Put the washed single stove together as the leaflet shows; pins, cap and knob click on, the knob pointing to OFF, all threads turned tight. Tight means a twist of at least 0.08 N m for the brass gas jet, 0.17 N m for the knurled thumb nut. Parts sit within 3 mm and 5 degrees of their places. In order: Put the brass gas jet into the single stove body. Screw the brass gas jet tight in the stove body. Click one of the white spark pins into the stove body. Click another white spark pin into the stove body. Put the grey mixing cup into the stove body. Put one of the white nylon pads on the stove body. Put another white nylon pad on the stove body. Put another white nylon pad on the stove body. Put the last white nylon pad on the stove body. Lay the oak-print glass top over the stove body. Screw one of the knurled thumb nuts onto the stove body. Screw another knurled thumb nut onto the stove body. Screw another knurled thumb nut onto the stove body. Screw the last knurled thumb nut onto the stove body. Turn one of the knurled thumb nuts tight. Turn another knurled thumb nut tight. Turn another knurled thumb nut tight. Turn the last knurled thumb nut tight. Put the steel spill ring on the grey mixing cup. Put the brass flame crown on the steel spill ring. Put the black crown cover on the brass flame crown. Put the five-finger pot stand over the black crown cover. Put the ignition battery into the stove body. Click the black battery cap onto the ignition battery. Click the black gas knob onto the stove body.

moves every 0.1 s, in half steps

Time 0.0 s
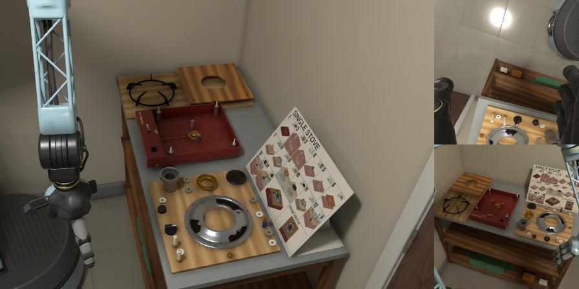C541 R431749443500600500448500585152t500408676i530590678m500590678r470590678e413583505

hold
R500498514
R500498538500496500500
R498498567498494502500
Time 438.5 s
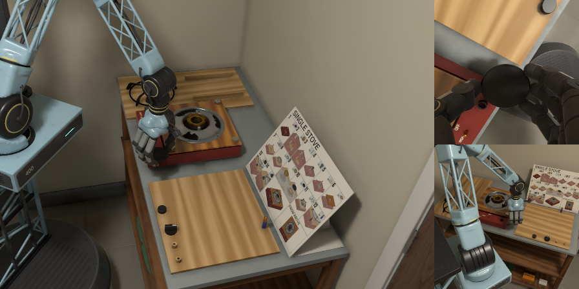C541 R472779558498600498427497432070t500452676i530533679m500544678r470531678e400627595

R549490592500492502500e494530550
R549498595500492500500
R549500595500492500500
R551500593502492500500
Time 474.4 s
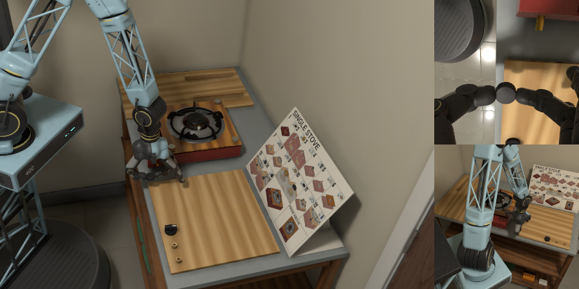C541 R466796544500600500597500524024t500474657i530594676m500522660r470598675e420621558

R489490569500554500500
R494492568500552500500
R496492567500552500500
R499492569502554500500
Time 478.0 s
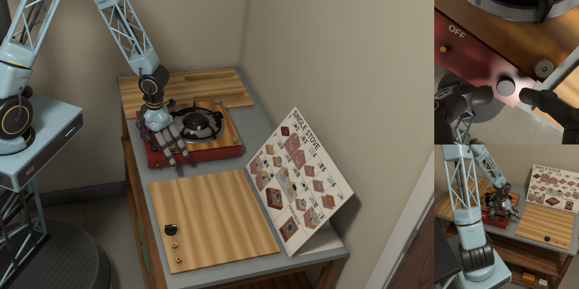C541 R466792579500600500576500435034t500470657i530623658m500527660r470621660e405625588

Rt500502501i500502498m500498500r500503497
Rt500505501m500495500
Rt500508500m500491500
Rt500510500m500489500
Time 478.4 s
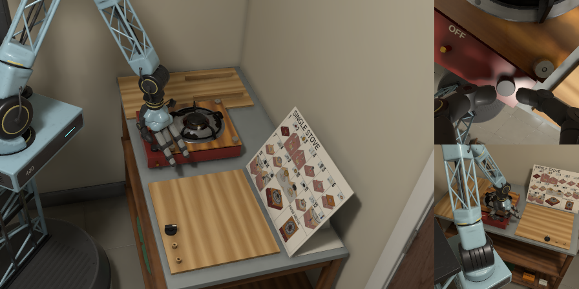C541 R466792579500600500576500435022t500476658i530624657m500521660r470621661e405625588

Rt500510500m500495500
Rm500495500
Rt500497499i500499501m500497499
Rt500499498i500496504m500493497r500500499
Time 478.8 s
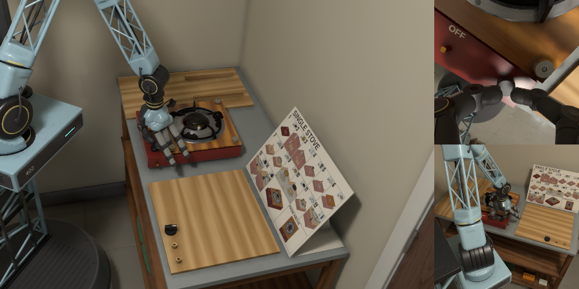C541 R466792579500600500576500435010t500481658i530624657m500515660r470621661e405625588

Rt500501500i500501500m500498500r500504496
Rt500501500i500501499
Rt500503499i500498502m500498499r500504496
Rt500502500i500501499m500501501r500506495
Rt500502499i500499500m500499499r500505496
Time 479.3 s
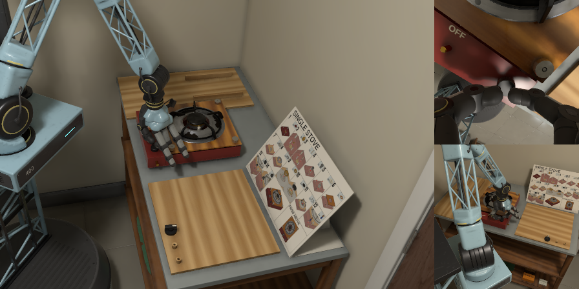C541 R466792579500600500576500435006t500483657i530623658m500512659r470620661e405625588

R500506498t500501500i500502498m500502501r500504497
R500514498r500503497
R500518498t500501501
R500516500r500503497
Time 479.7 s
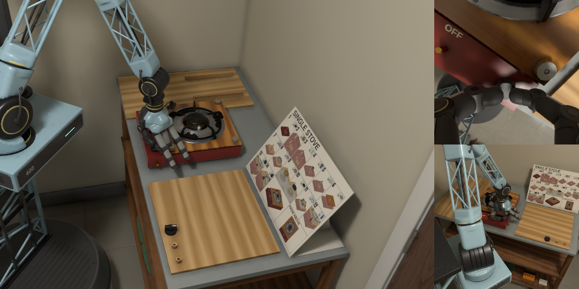C541 R466794579500600500576500434006t500484657i530625656m500513659r470622660e407626589

R500516500
R500522498t500501500i500499501m500499500r500502498
R502528498t500502500i500493506m500496499r500499500
R502532500t500503500m500495499r500494505
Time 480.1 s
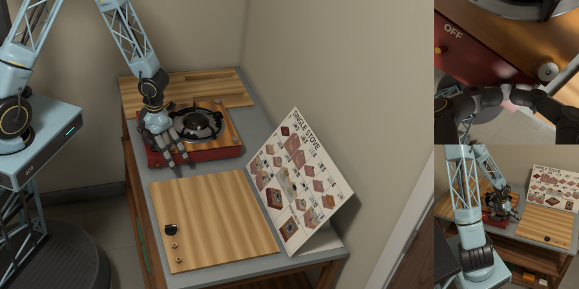C541 R466795579500600501576500435007t500483655i530622659m500514657r470619662e408626589

Ri500493506r500493506
Ri500492506r500494505
Rt500503502i500492506r500495504
Ri500492506r500495503
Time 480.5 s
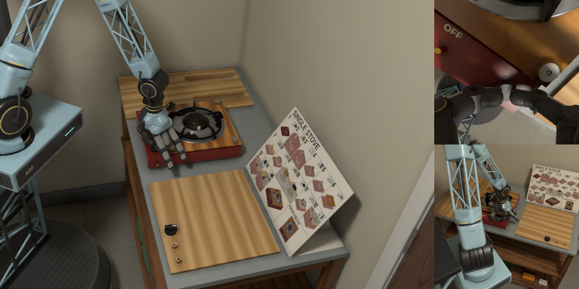C541 R466795579500600501576500435007t500483654i530613667m500514656r470610669e408626588

R502526498i500492505r500497502
R502514498i500492505m500495502r500498501
R502496498i500493504r500496502
R502476498i500493504e477490506
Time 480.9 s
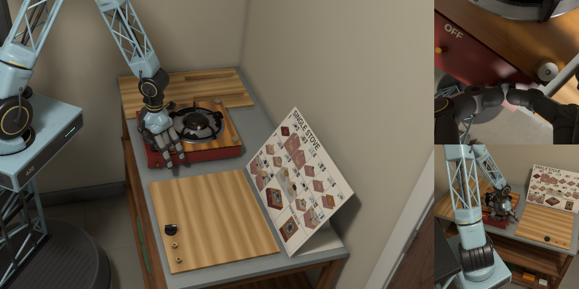C541 R466794578500600501576500435001t500485656i530604672m500509657r470606671e407626588

R503458493500496500500r500497502
R509460466500470500500t500498501i500503498m500503501r500504497
R516476433498442500500t500493502i500515490m500509502r500514491
R520494422498434500500t500490502i500516490m500513503r500514490
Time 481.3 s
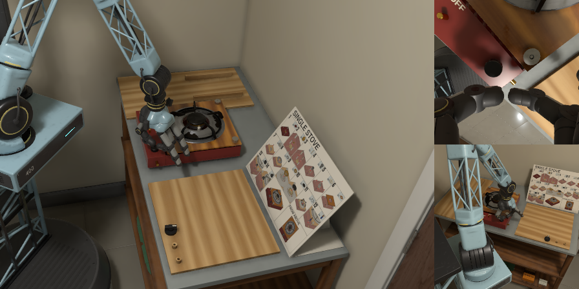C541 R469787569500600500591500459008t500483657i530609668m500514659r470614666e405621581

R517504427500436500500i500516489r500513490
R517508428500436500500i500512490m500506501r500508493
R519508428500438500500t500497500r500509492
R517508430500438500500r500505496e532500448
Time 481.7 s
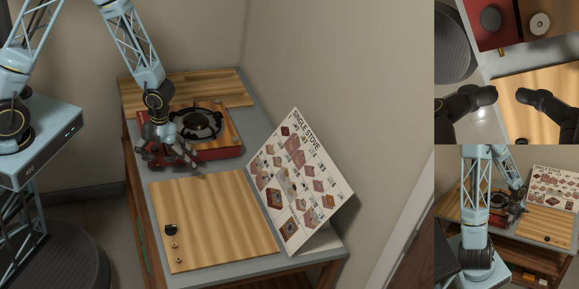C541 R473789554500600501600500506023t500476657i530621661m500522660r470622660e414620567

R517508430498438500500i500503497r500505496e530502449
R517508430498438500500i500503497r500503497e530502445
R517508428500438500500i500503497r500501499e529502441
R517508428500438500500i500503497r500501498
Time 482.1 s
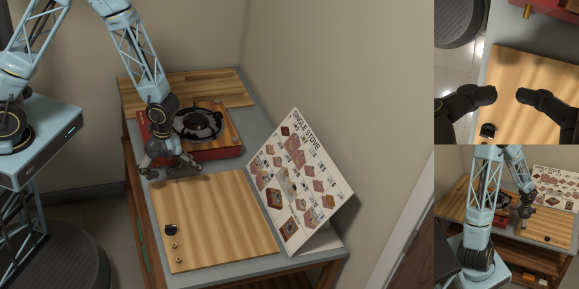C541 R477791538500600500586500552024t500475658i530619662m500522660r470623659e421621555

R517508428500438498500i500503497
R517508428500436498500i500503497r500503497
R517506427500436500500i500503497r500503497
R519508426500434500500r500503497
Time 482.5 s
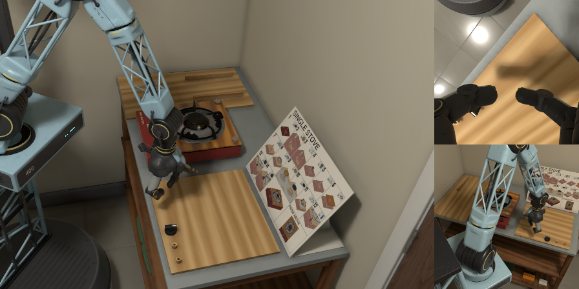C541 R481792522500600501551500586024t500475658i530616664m500522660r470621661e426622539

R518508424500434500500r500503497
R518508422498434498500r500503497e516512437
R518508422498432498500r500503497e514512437
R519508426500434500500r500503497e510514434
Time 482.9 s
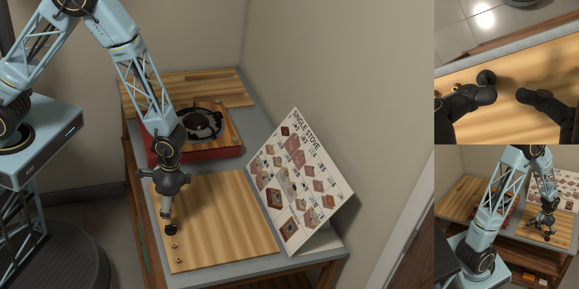C541 R485794506500600500502500600024t500475658i530616665m500522660r470618662e429624524

R516508435500444500500i500506495r500503497
R511506454500458500500r500507494
R505502479500478498500
Ri500505496r500508493
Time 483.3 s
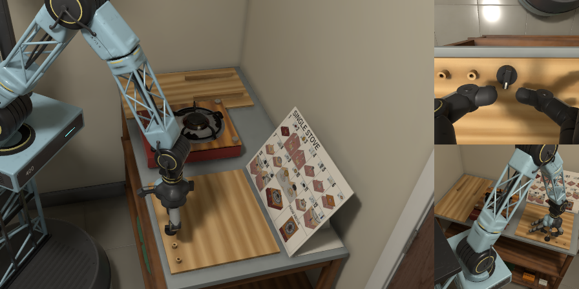C541 R487795497500600501475499597024t500475658i530618663m500522660r470623658e430626514

Ri500505496r500503497
Ri500505496
R500508500i500504496
R498530502498502502500
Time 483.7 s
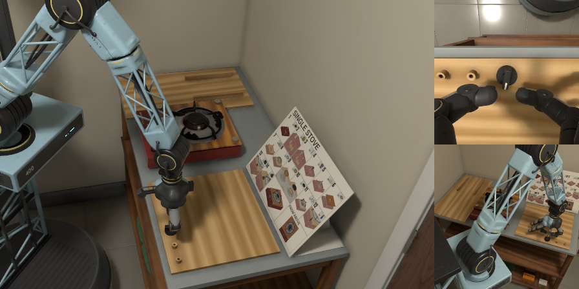C541 R487796497500600500476500597024t500475658i530622659m500522660r470625657e430627514

R498548502i500503497
R500550502
R500536500
R500516500i500504496
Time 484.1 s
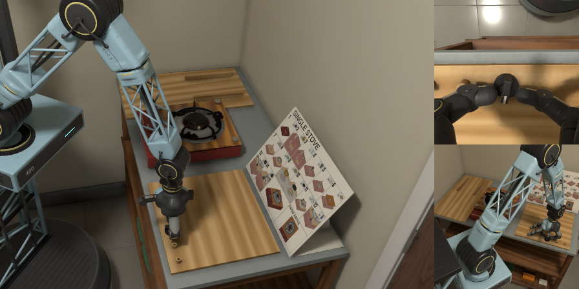C541 R487806498499600500477500597024t500475658i530622659m500522660r470625657e438632513

Ri500504496
hold
Rt500503500i500503497m500497499
Rt500505500m500494499
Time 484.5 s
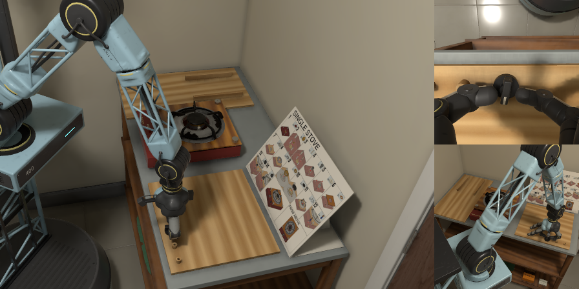C541 R487806498499600500477500597021t500476658i530622660m500521660r470625657e438633513

Rm500495500
Rt500504500m500495500
Rt500503500m500495500
Rt500503500m500495500
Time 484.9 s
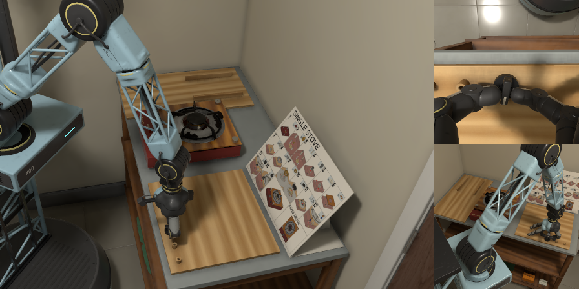C541 R487806498499600500477500597011t500481658i530621660m500515660r470625657e438633513

Rt500503500m500495500
Rt500504500m500495500
Rt500500499i500503497m500498499r500499501
Rt500501498i500501499m500496497r500496504
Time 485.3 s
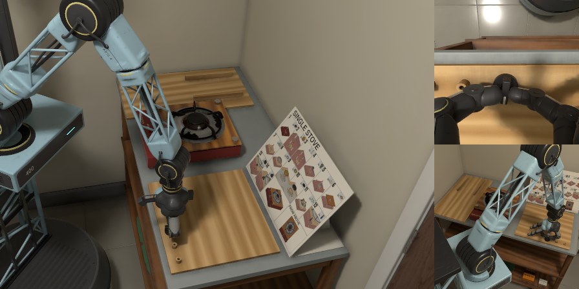C541 R487805498499600500477500597007t500482658i530621661m500512661r470624657e438632513

Rt500503497i500497503m500493495r500493506
Ri500494505r500493506
R500496500t500505498i500492506m500493497r500492506
R500486500i500492506r500492506
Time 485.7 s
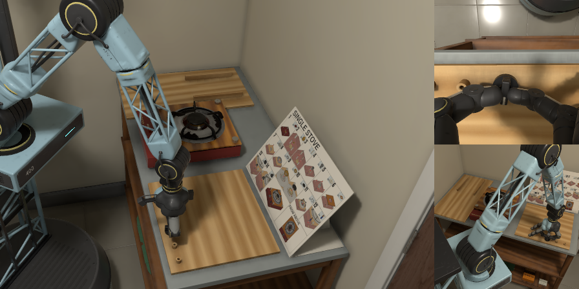C541 R487805498499600500477500597006t500482657i530613666m500511659r470616664e438632513

R500474500i500494504r500492506
R500464500i500495503r500492505
R500466500r500492505
R498482500i500495503r500493504
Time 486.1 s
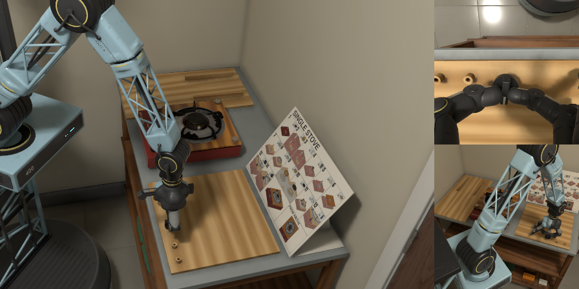C541 R487798498500600500477500597006t500483657i530607670m500511660r470606671e433628514

R500496500i500494503r500493504
hold
Ri500496502r500495502
R500492502i500495502
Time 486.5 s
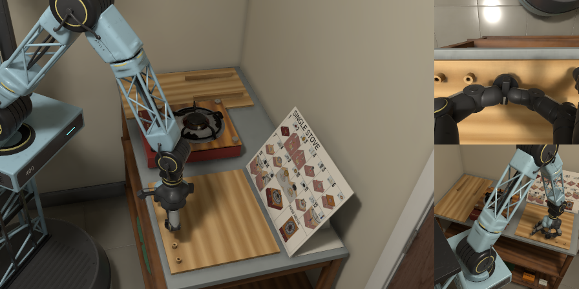C541 R487798498499600500477500597006t500483657i530601674m500511660r470599675e433628514

R499472506i500495502r500497501
R495454521i500495502r500496502e468472525
R487448547500498500500e458466541
R481454574e457466549
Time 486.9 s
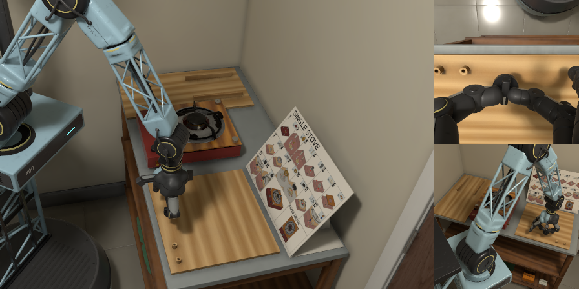C541 R485789505500600500476500597006t500483657i530596676m500511660r470595676e426623519

R476472591500498500500
R473488601500496500500
R474498605
R474498605500496502500
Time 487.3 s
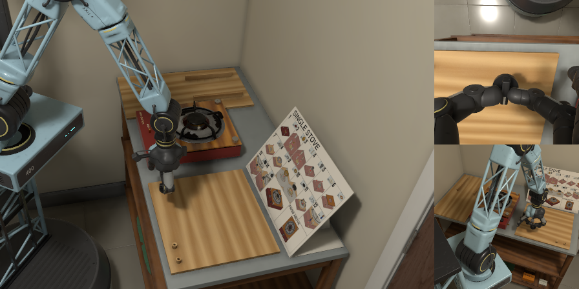C541 R479786527500600499474501597006t500483657i530596676m500511660r470594677e420618531

R474500605
R474500605500498500500
R472498606500496500500
R472498604502496500500e484496551
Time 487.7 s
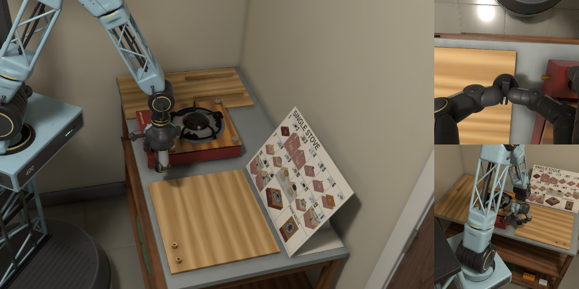C541 R473786550500600498471502596006t500483657i530596676m500511660r470594677e416617542

R474500603502496500500
R474500605
R474500605500498500500
R472500604500496500500
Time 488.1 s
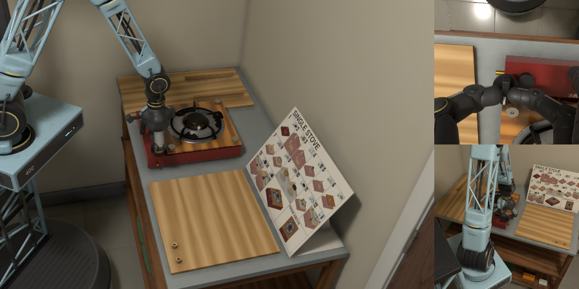C541 R467786573500600498470502595006t500483657i530596676m500511660r470594677e413616554

R472500606
R474498603502496500500
R475498599
R477500589
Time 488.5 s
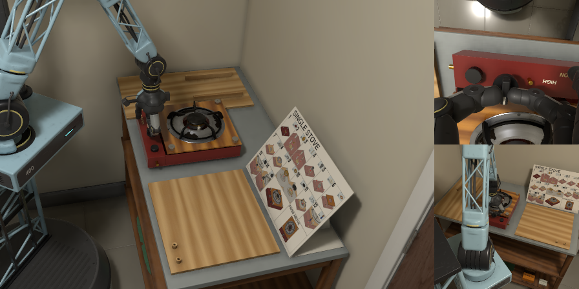C541 R461786595501600498467502594006t500483657i530596676m500511660r470594677e410617564

R483500570502498500500e491506536
R489500546e492504524
R493498521
R499498504500498502500
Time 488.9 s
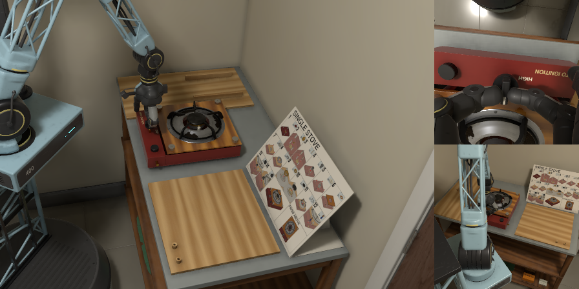C541 R459786604501600498466502594006t500483657i530596676m500511660r470594677e408618570

hold
hold
hold
R497510496502500498500
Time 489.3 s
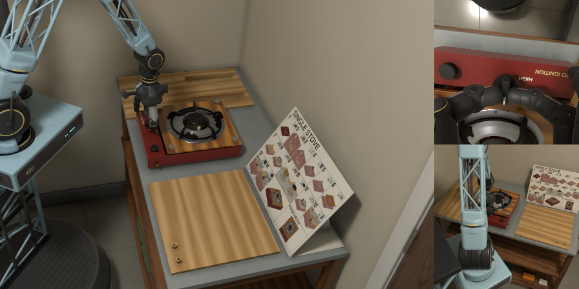C541 R459786604500600499466501594006t500483657i530596676m500511660r470594677e409619569

R497520494
R497524496
R500524500500502500500
R500522500
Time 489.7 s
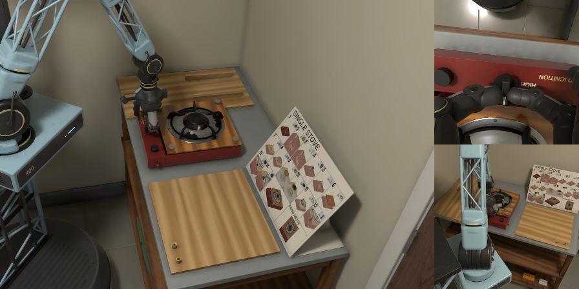C541 R459791603501600499467501594006t500483657i530596676m500511660r470594677e412621571

R500518500
R500510498
hold
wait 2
Rt500502499m500496498
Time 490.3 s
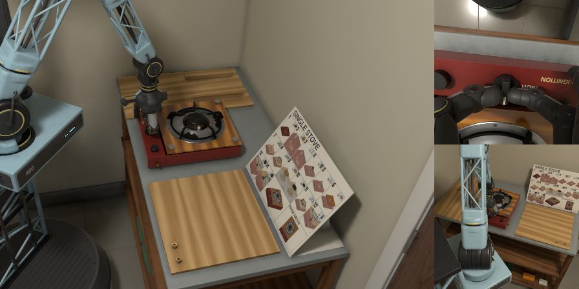C541 R459793603501600499467501594007t500482658i530596676m500512660r470594677e413622572

Rt500500501m500499500
Rt500499500m500501500
Rt500499500
Rt500499500m500501500
Rt500498500m500501500
Rt500494500i500502499m500506500r500502499
Rt500493500i500515492m500509500r500515492
Rt500495500i500520488
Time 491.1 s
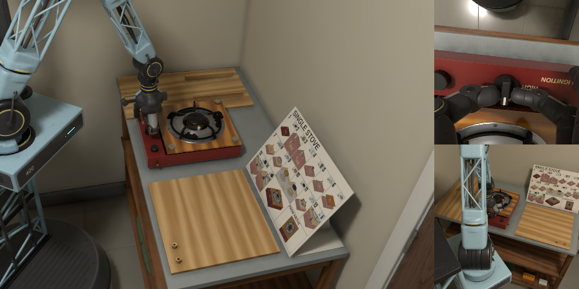C541 R459793603501600499467501594017t500477657i530600674m500518660r470598675e413622572

Rt500499500i500519488m500503500r500525484
Rt500502500i500514490r500516488
Ri500510492r500512491
R500492500r500505496
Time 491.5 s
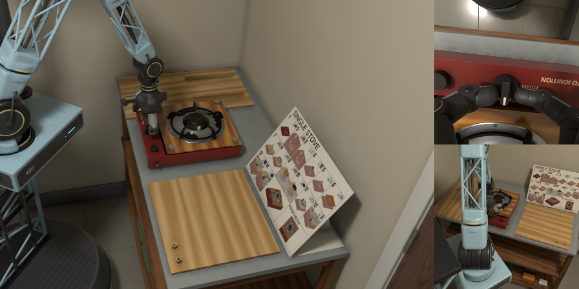C541 R459793603501600499467501594021t500477657i530621660m500521660r470619662e413622572

R500476500i500504497
R498474500500482500500t500503500m500497500r500504496
R498486498500452500500t500504500i500501499m500495500
R500498498500432500500
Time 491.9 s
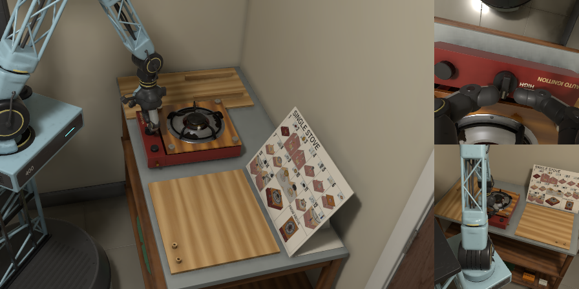C541 R459789603501600499451501587016t500479657i530625657m500519660r470624658e412620569

R502500498500422500500t500504500m500495500e516500475
R500500498500418500500
R500500500500418502500t500503500
R500500498500420502500t500500499i500503497m500498499r500499501
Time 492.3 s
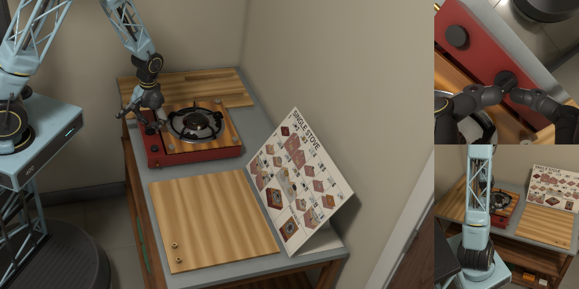C541 R459789603501600500410501543008t500483658i530621661m500514660r470624657e416620562

R500500498500420500500t500499500i500504496m500499500r500501500
R498500498500420500500t500499500e518504475
R500500498500424502500t500501500i500503497m500497499r500498502
R500504500500444500500t500501500i500505496m500500501r500499500
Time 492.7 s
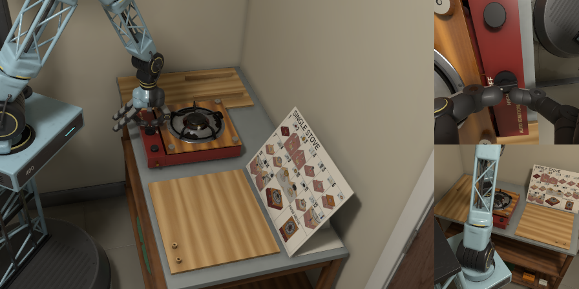C541 R459789603500600500401500484007t500482657i530620661m500513660r470624658e421621556

R500512500500474500500m500499500
R498516500t500501501m500502501r500503497
R500518500i500504496m500501500r500503497
R500520498t500501501m500502501r500503497
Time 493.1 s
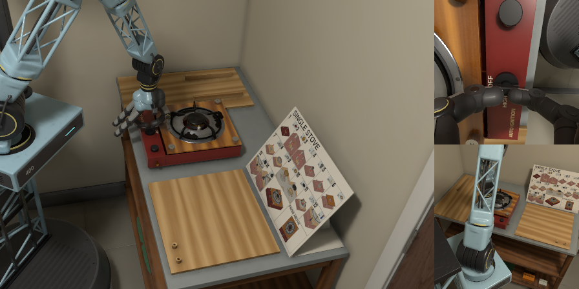C541 R459791603500600500404500472005t500484657i530623659m500512659r470621660e423622556

R498526498m500502502r500503497
R498530498t500500501i500502498m500500501
R498534498t500501501i500500499m500496501r500502498
R498536498t500503501i500496503m500493500r500498502
